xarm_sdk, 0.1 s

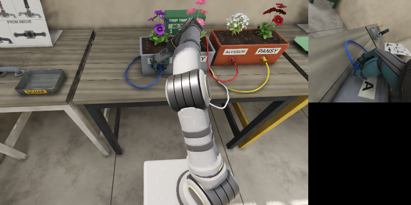R 541 100 889, 17 1 -99, -8 100 0, 14, tips 14 26 105, 21 54 106, 7 53 105. Base. Head -3 53. Camera 14 155 1342, 60 -3 -80, -5 -100 0
arm.set_servo_cartesian([540.8, 100.5, 889.2, -179.8, 9.7, -175.2])
arm.set_gripper_position(152)
arm.move_thumb(13.8, 26.1, 104.6)
arm.move_index(20.8, 53.5, 105.6)
arm.move_middle(6.8, 52.7, 105.1)
base.move(0.0, 0.0, 0.0)
head.move(-2.8, 53.4)

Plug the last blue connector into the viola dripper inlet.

arm.set_servo_cartesian([529.0, 101.6, 913.7, -179.8, 9.7, -176.2])
arm.set_gripper_position(267)
arm.move_thumb(13.8, 20.5, 104.6)
arm.move_index(20.8, 58.8, 105.5)
arm.move_middle(5.8, 58.7, 105.1)
base.move(-0.3, -0.1, 0.0)
